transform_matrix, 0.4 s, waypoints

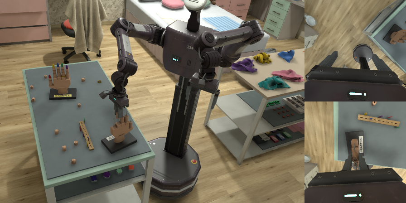R 593 -137 1058, 0 0 -100, -39 -92 0, 20. L 526 246 1266, 0 0 -100, 0 -100 0, 110. Base. Camera 1552 471 1978, -74 -33 -59, -47 88 10
right matrix: 0.919 -0.395 -0.002 0.593 -0.395 -0.919 0.003 -0.137 -0.003 -0.002 -1.000 1.058; gripper: 0.020
left matrix: 1.000 -0.001 -0.002 0.526 -0.001 -1.000 -0.001 0.246 -0.002 0.001 -1.000 1.266; gripper: 0.110
base: 0.000 0.000 0.000

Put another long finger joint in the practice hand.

right matrix: 0.919 -0.394 0.000 0.592 -0.394 -0.919 0.001 -0.137 -0.001 -0.001 -1.000 1.020; gripper: 0.000
left matrix: 1.000 -0.001 -0.002 0.527 -0.001 -1.000 0.000 0.246 -0.002 0.000 -1.000 1.266
